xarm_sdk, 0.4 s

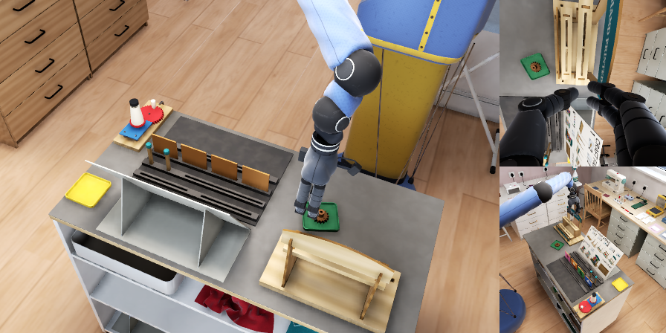R 982 -31 1168, 9 0 -100, 100 4 9, 14, tips 0 -19 176, 15 18 178, -15 18 178. Base. Camera 1704 128 2095, -61 -27 -74, -44 90 3
arm.set_servo_cartesian([982.4, -31.5, 1167.6, 174.9, 0.1, 92.1])
arm.set_gripper_position(79)
arm.move_thumb(0.0, -18.9, 176.1)
arm.move_index(15.2, 17.7, 177.8)
arm.move_middle(-15.2, 17.8, 177.6)
base.move(0.0, 0.0, 0.0)

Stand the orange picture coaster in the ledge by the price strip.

arm.set_servo_cartesian([930.4, -114.0, 1132.6, 174.8, -0.2, 92.0])
arm.set_gripper_position(78)
arm.move_thumb(0.0, -18.7, 176.1)
arm.move_index(15.2, 16.9, 178.0)
